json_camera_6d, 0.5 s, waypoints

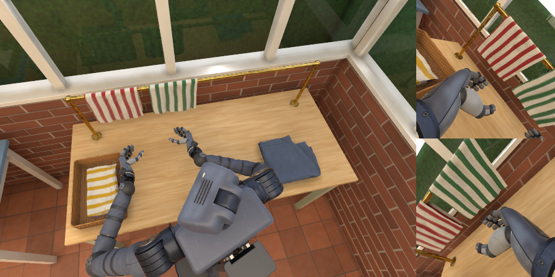R -187 -21 1270, -94 -20 28, 33 -76 56, 50, tips 15 14 124, 21 79 125, 4 79 125, -13 80 122, -27 82 109. L -374 60 1218, 48 -65 59, 88 37 -30, 50, tips 15 -15 125, 21 -79 125, 4 -79 126, -13 -80 121, -28 -82 109. Base. Camera 1273, 3 -50 -87
{"right": {"position": [-0.187, -0.021, 1.270], "rotation": [-0.098, -0.617, -0.781, 0.325, -0.761, 0.561], "gripper": 0.050, "thumb": [0.015, 0.014, 0.124], "index": [0.021, 0.079, 0.125], "middle": [0.004, 0.079, 0.125], "ring": [-0.013, 0.080, 0.122], "little": [-0.027, 0.082, 0.109]}, "left": {"position": [-0.374, 0.060, 1.218], "rotation": [0.029, -0.663, -0.748, 0.878, 0.374, -0.298], "gripper": 0.050, "thumb": [0.015, -0.015, 0.125], "index": [0.021, -0.079, 0.125], "middle": [0.004, -0.079, 0.126], "ring": [-0.013, -0.080, 0.121], "little": [-0.028, -0.082, 0.109]}, "base": [0.000, 0.000, 0.000]}

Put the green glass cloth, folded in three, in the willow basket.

{"right": {"position": [-0.188, -0.020, 1.270], "rotation": [-0.098, -0.617, -0.781, 0.326, -0.761, 0.561], "gripper": 0.049, "thumb": [0.015, 0.014, 0.124], "index": [0.021, 0.079, 0.125], "middle": [0.004, 0.079, 0.125], "ring": [-0.013, 0.080, 0.122], "little": [-0.027, 0.082, 0.109]}, "left": {"position": [-0.375, 0.060, 1.218], "rotation": [0.029, -0.663, -0.748, 0.878, 0.374, -0.297], "gripper": 0.050, "thumb": [0.015, -0.015, 0.125], "index": [0.021, -0.079, 0.125], "middle": [0.004, -0.079, 0.126], "ring": [-0.013, -0.080, 0.122], "little": [-0.028, -0.082, 0.109]}, "base": [0.000, 0.000, -0.195]}
